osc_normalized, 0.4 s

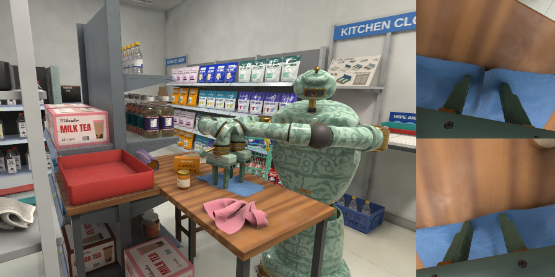R 610 -195 14, 1 0 -100, -10 -100 0, 41. L 519 -181 14, 1 0 -100, 11 99 0, 45. Base. Camera 1360 310 374, -78 -59 -20, -60 80 2

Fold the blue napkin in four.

[-0.002, 0.001, -0.001, -0.008, -0.005, 0.000, 0.31, 0.000, 0.000, 0.000, 0.000, 0.001, 0.006, 0.31, 0.000, 0.000, 0.000]
